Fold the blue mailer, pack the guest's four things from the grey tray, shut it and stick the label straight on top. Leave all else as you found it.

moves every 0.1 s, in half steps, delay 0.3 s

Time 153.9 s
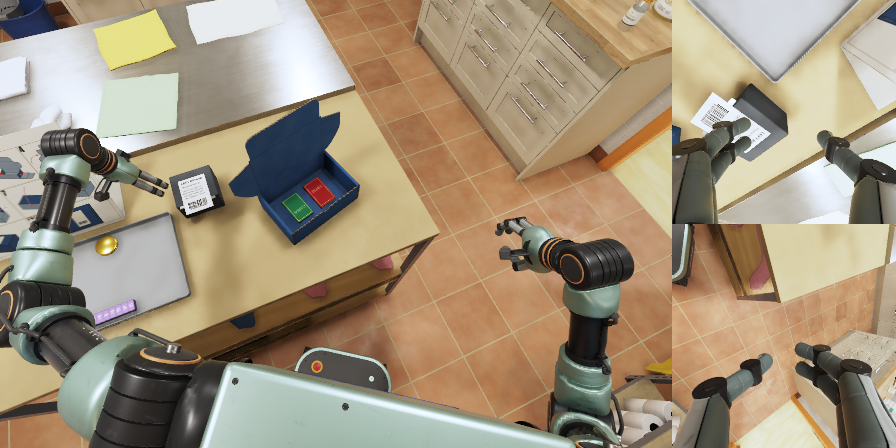C567 R598670312496587550484450585024t500479645i512520647m488520646e612670222 L377689356506597525408496539072t500545645i512456647m488456647e385634263

L413532421481472501500
L414528417481470501500
L415522416482470504500
L422516419484472504500
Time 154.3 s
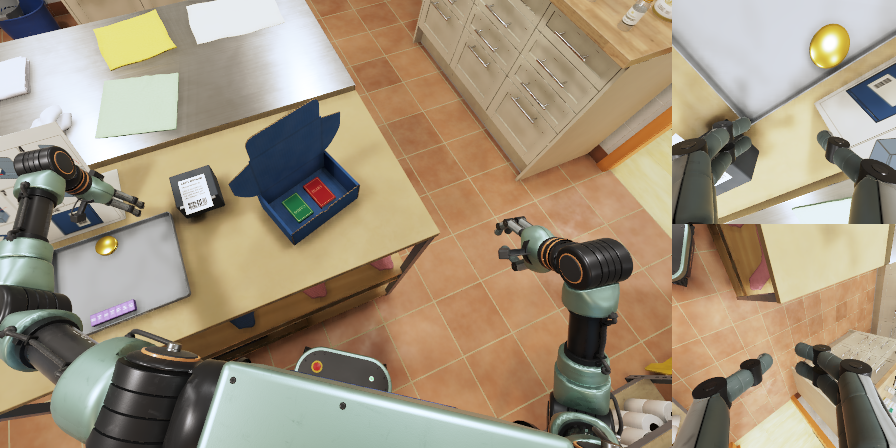C567 R598670312496587550484450585024t500479645i512520647m488520646e612670222 L358699341503599512402501520072t500545645i512456647m488456647e383631260

L450506446
L483500477496494501500
hold
hold
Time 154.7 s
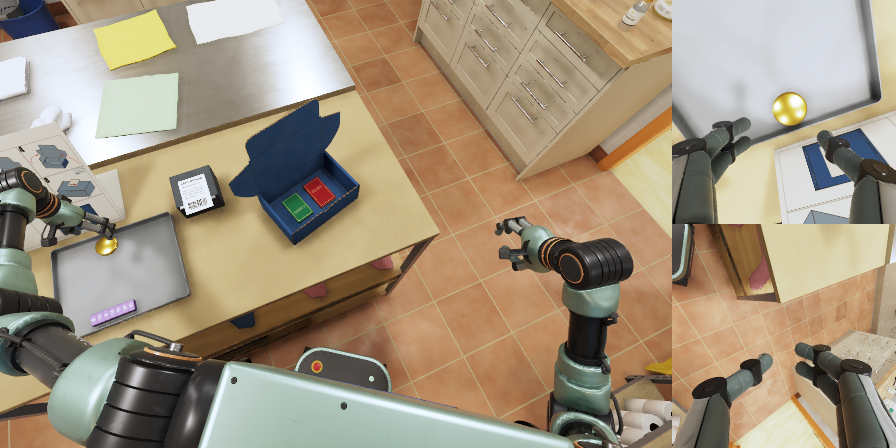C567 R598670312496587550484450585024t500479645i512520647m488520646e612670222 L340704325500600501400500499072t500545645i512456647m488456647e381629258

L496526491
L490552483502500499500
L490564483
L492556490
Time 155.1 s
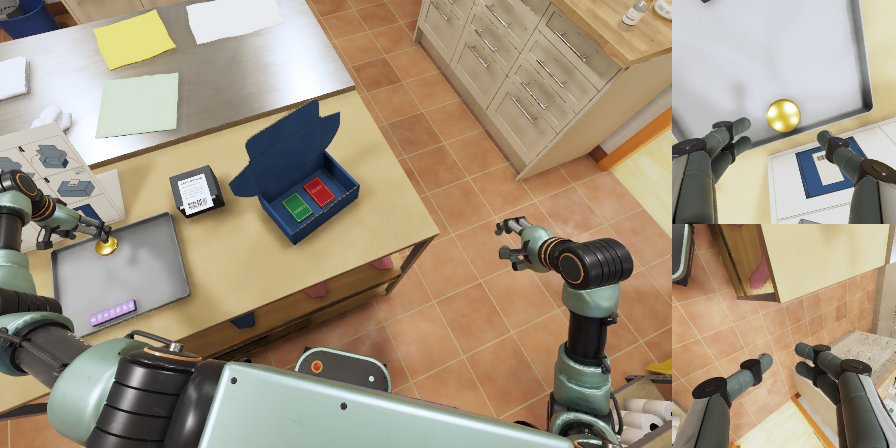C567 R598670312496587550484450585024t500479645i512520647m488520646e612670222 L339704324500600500400500499072t500545645i512456647m488456647e381628258

L499550496
L503540497
L503524497
hold
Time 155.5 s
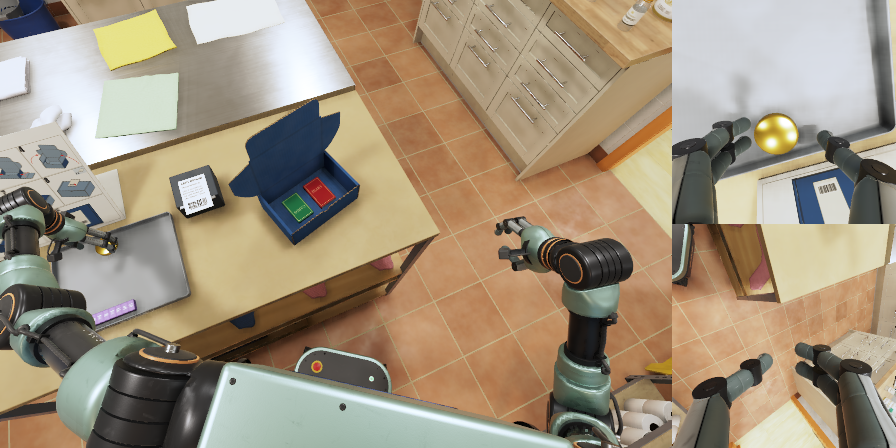C567 R598670312496587550484450585024t500479645i512520647m488520646e612670222 L337717321501600501400501499072t500545645i512456647m488456647e386635262

Lm500501500
Lt500499500
Lt500495500i500504500m500504500
Lt500488500i500512500m500512500
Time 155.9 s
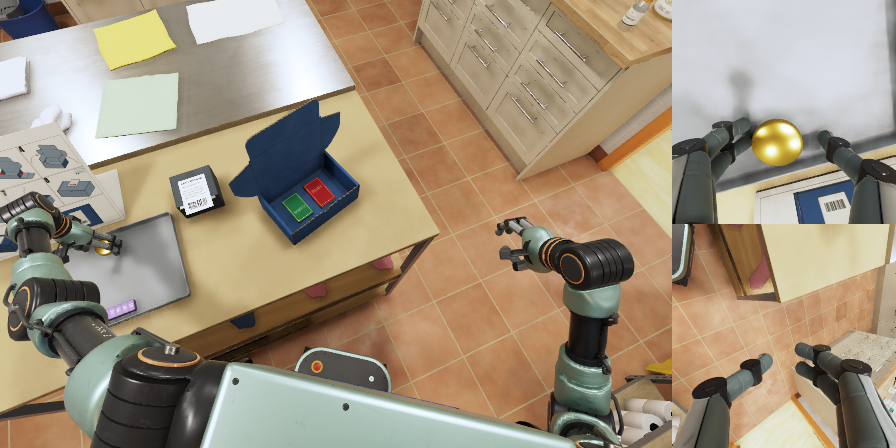C567 R598670312496587550484450585024t500479645i512520647m488520646e612670222 L337721321501600501400501499072t500545645i512456646m488456647e389638266

Lt500488500
Lt500488500i500512500m500512500
Lt500496500i500503500m500503500
Lt500496499i500502499m500503499
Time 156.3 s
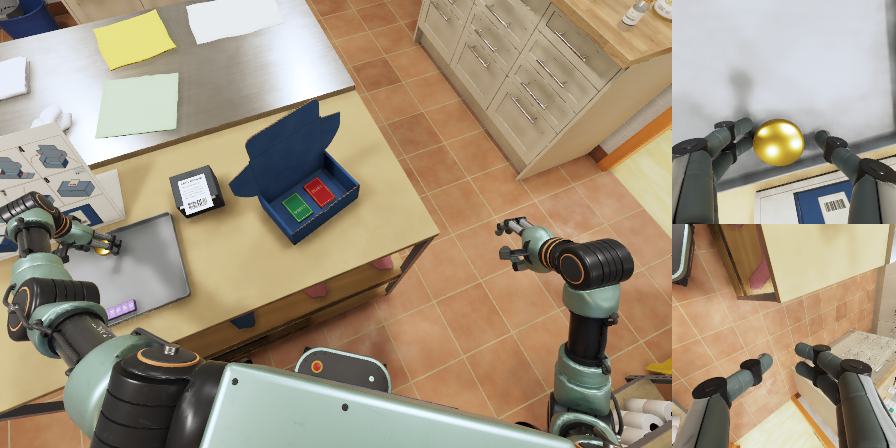C567 R598670312496587550484450585024t500479645i512520647m488520646e612670222 L337721321501600501400501499062t500540646i512461646m488460647e389638266

Lt500492498i500504499m500507499
Lt500489498i500506499m500509499
hold
Lt500490499i500506500m500512499
Lt500490498i500505499m500513498
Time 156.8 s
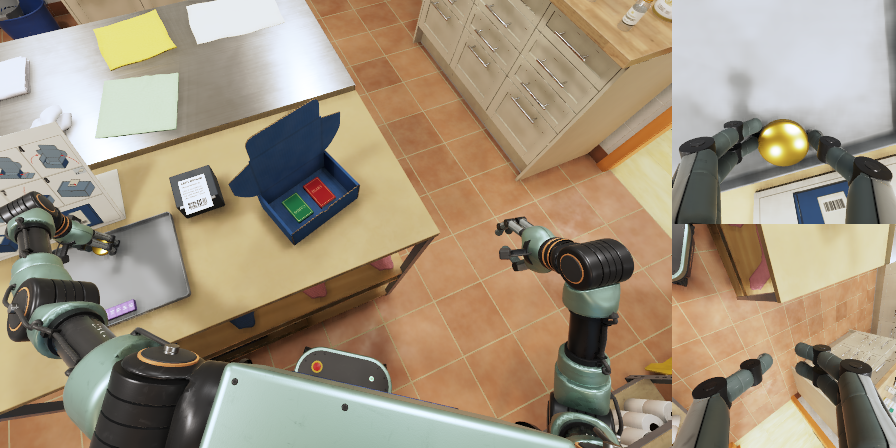C567 R598670312496587550484450585024t500479645i512520647m488520646e612670222 L337721321501600501400501499050t500534645i512469646m488465646e389638266

hold
Lt500489498i500504499m500514498
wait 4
L501492496
L501476496
L499438498
L501412496
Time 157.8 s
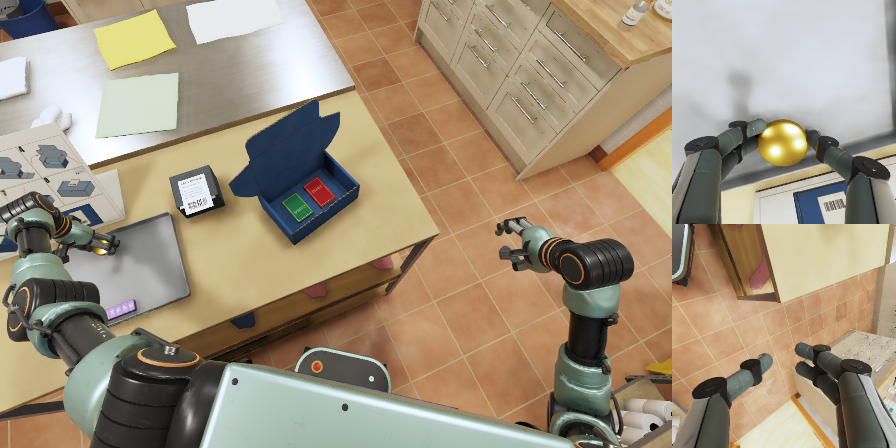C567 R598670312496587550484450585024t500479645i512520647m488520646e612670222 L337721321501600501400501499047t500533645i512473646m488465646e389638265

L503434495
L505470497
hold
L502498501
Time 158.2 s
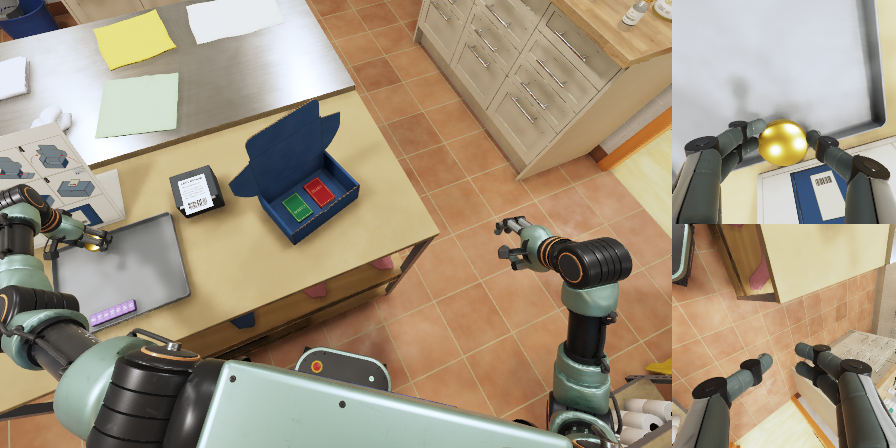C567 R598670312496587550484450585024t500479645i512520647m488520646e612670222 L337711321500600501400500498046t500533645i512473646m488465647e383632259

hold
L505492495498500499500
L528466495487498495500
L561442495478494490500
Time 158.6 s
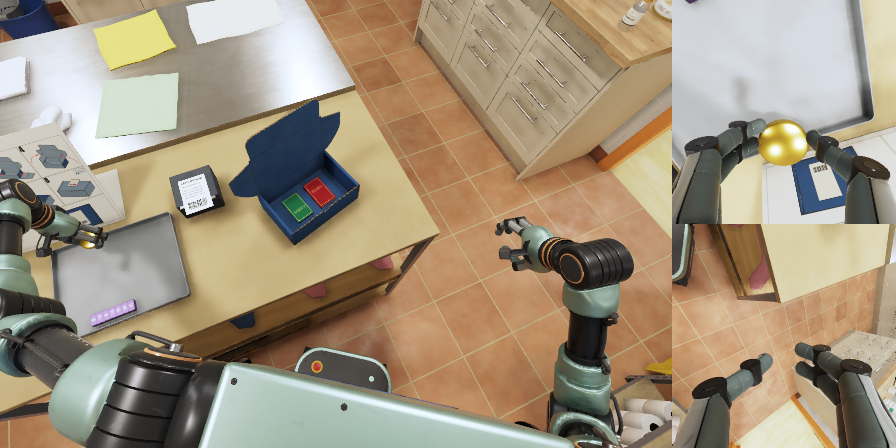C567 R598670312496587550484450585024t500479645i512520647m488520646e612670222 L337708321501600500400501499046t500533645i512473646m488465647e382630258

L598444497473492493500
L626460492469488498500
L639472489472488503500
L642474488480488507500
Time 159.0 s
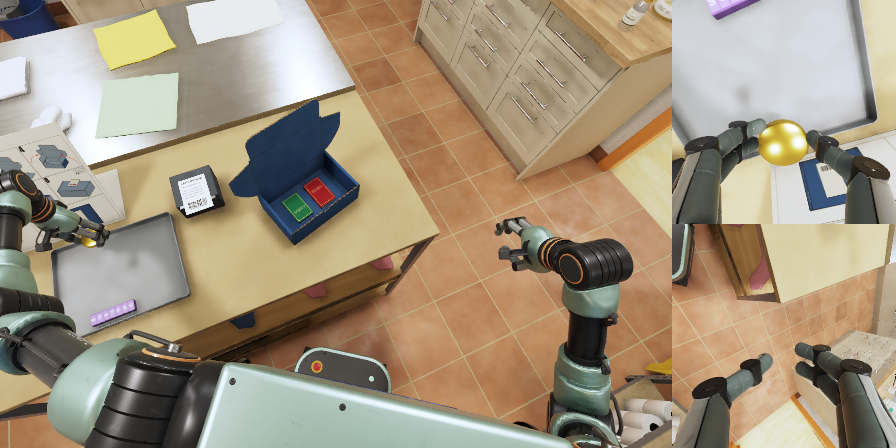C567 R598670312496587550484450585024t500479645i512520647m488520646e612670222 L343702321505600493400504496046t500533645i512473646m488465647e381628259

L640474485488488515500
L643476484494486521500
L643480484504486518500
L646484487513484512500
